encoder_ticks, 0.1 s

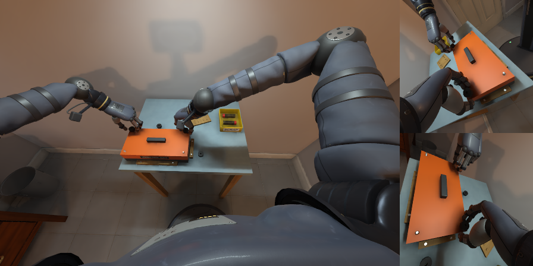R joints 104 31 -120 115 60 -43 60, 478 -42 84, -6 -6 -100, 77 63 -9, 34, tips 15 23 124, 24 71 125, 7 71 125, -10 40 65, -21 38 57. L joints 90 44 -104 80 125 -66 -77, 544 197 84, 2 8 -100, 22 97 9, 34, tips 14 -23 124, 23 -71 125, 6 -71 125, -10 -40 63, -22 -40 57. Torso joints 702. Base. Head -14 55. Camera 120 -17 563, 56 -14 -82, -24 -97 0
3228,2402,678,3361,2732,1554,2732,34,15,23,124,24,71,125,7,71,125,-10,40,65,-21,38,57,3075,2546,865,2958,3468,1293,1169,34,14,-23,124,23,-71,125,6,-71,125,-10,-40,63,-22,-40,57,702,0,0,2048,1890,2673

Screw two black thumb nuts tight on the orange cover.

3269,2395,620,3324,2885,1689,2461,33,15,23,124,24,71,125,7,72,125,-10,40,66,-21,38,58,3096,2587,835,3028,3435,1408,1341,33,15,-23,124,23,-71,125,6,-71,125,-10,-40,65,-22,-40,58,703,0,0,2048,1890,2673
